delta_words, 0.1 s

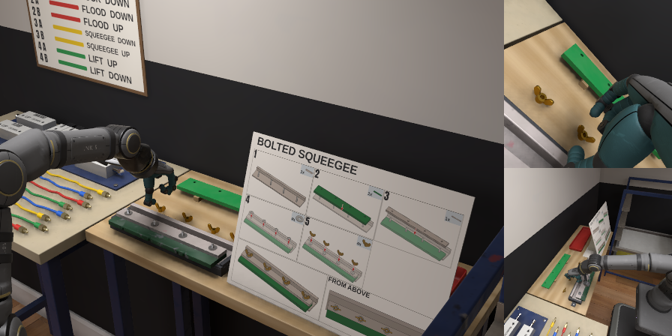R -212 721 1274, 1 100 2, 60 -2 80, 23, tips 13 14 91, 13 64 91, 5 37 62. Base. Camera 784, -1 45 89, 100 2 0

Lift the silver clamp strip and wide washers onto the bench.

R right 8 near 29 tipaway 0 close 3t500503499i500497500m500500500 B500500500
